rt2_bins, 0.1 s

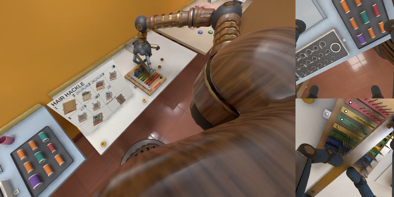R 674 -386 120, -2 4 -100, 2 100 4, 17, tips 0 -18 163, 129 0 171, 0 18 163, -132 0 167. L 413 621 335, 0 0 -100, 50 -87 0, 195, tips 0 110 179, 110 0 179, 0 -110 179, -110 0 179. Base. Camera 89 -36 761, 40 -27 -88, -56 -83 0

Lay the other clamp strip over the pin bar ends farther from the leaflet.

0 119 117 128 128 129 142 252 128 128 128 128 128 128 128 128 128 128 128 128 128 128 128 128 128 128 0 128 128 128 128 128 128 128 128 128 128 128 128 128 128 128
